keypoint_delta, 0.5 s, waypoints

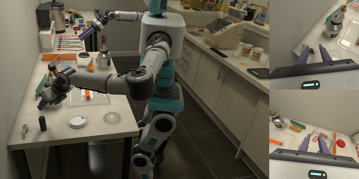R -339 464 1472, -74 58 -35, -42 0 91, 36. L -366 583 818, -54 76 35, 54 1 84, 47. Base. Camera 1521, 4 50 86, 100 -7 0

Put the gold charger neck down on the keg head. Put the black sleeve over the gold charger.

R598498653481514545508514554 L519536502443483466485484448 B500500500
